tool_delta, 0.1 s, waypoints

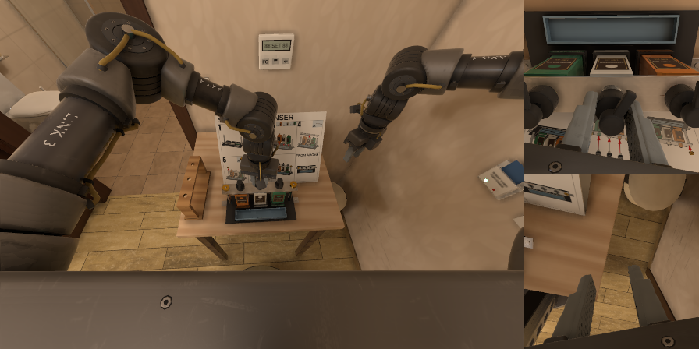R 313 485 403, 0 100 0, 88 0 48, 34. L -8 541 328, 0 100 0, -98 0 18, 29. Base. Head 0 56. Camera 1495, 0 83 56, 100 0 0

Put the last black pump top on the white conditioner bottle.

R501501500500500500500 L500500502500500558471 B500500500 E500499
